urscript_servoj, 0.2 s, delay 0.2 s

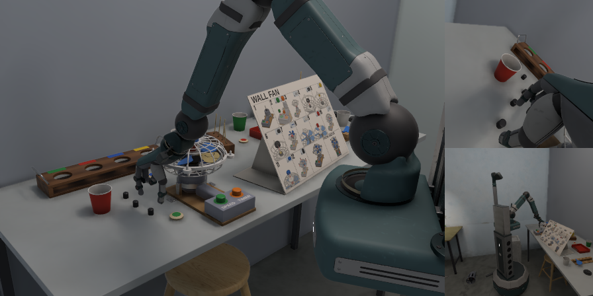R joints 15 37 119 -13 7, 575 -120 56, 2 7 -100, 94 -35 0, 35, tips 15 12 124, 15 81 126, 6 43 72. Torso joints 639. Base. Camera 123 785 580, 26 -89 -37, -96 -29 2
servoj([0.2644, 0.6439, 2.0770, -0.2287, 0.1153])
rq_move(161)
set_thumb([0.015, 0.012, 0.124])
set_index([0.015, 0.081, 0.126])
set_middle([0.006, 0.043, 0.072])
set_torso([0.639])
set_base([0.000, 0.000, 0.0000])

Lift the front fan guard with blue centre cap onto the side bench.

servoj([0.2880, 0.4092, 2.1138, -0.0329, 0.1081])
rq_move(162)
set_index([0.015, 0.082, 0.126])
set_middle([0.006, 0.043, 0.074])
set_base([0.000, 0.000, 0.0001])
